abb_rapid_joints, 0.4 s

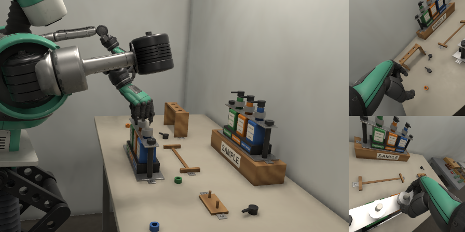R joints 111 14 -102 111 75 -108 154, 429 -11 950, 12 6 -99, 54 -84 2, 19, tips 15 23 124, 15 69 125, 7 45 63, -10 43 56, -22 42 51. L joints 123 83 -104 101 100 -64 -7, 515 378 1035, 0 0 -100, -91 42 0, 29, tips 16 -17 125, 15 -77 126, 6 -44 74, -10 -40 66, -21 -39 60. Torso joints 231. Base. Camera -45 -1045 1293, 48 83 -27, 87 -49 6
T_ROB_R: MoveAbsJ [111.2,14.0,-102.3,111.0,75.4,-108.0,153.6], vmax, fine, tool0;
T_ROB_R: g_MoveTo 19.3;
T_ROB_R: Set_thumb [15.2,22.8,123.8];
T_ROB_R: Set_index [15.0,69.3,125.4];
T_ROB_R: Set_middle [6.6,44.9,62.8];
T_ROB_R: Set_ring [-9.7,42.7,55.9];
T_ROB_R: Set_little [-21.9,41.6,51.2];
T_ROB_L: MoveAbsJ [123.1,82.9,-103.9,100.9,99.7,-63.7,-7.4], vmax, fine, tool0;
T_ROB_L: g_MoveTo 28.7;
T_ROB_L: Set_thumb [15.5,-16.6,124.5];
T_ROB_L: Set_index [14.9,-76.9,125.6];
T_ROB_L: Set_middle [6.1,-43.7,74.3];
T_ROB_L: Set_ring [-9.7,-39.9,66.3];
T_ROB_L: Set_little [-21.4,-38.6,59.7];
Set_torso [231.2];
Set_base [0.0,0.0,0.0];

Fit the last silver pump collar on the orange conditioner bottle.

T_ROB_R: MoveAbsJ [114.1,13.4,-104.8,111.1,77.5,-105.2,153.8], vmax, fine, tool0;
T_ROB_R: g_MoveTo 20.8;
T_ROB_R: Set_thumb [15.0,21.4,123.9];
T_ROB_R: Set_index [15.0,70.6,125.4];
T_ROB_R: Set_middle [6.6,45.0,63.5];
T_ROB_R: Set_ring [-9.8,43.0,55.7];
T_ROB_R: Set_little [-21.4,40.9,51.1];
T_ROB_L: MoveAbsJ [123.0,82.9,-103.9,100.8,99.7,-63.6,-7.4], vmax, fine, tool0;
T_ROB_L: g_MoveTo 28.6;
T_ROB_L: Set_thumb [15.3,-16.2,124.5];
T_ROB_L: Set_index [15.2,-76.5,125.6];
T_ROB_L: Set_middle [6.1,-43.7,73.9];
T_ROB_L: Set_ring [-9.8,-40.2,65.5];
T_ROB_L: Set_little [-21.0,-39.1,59.3];
Set_base [0.1,0.0,0.0];
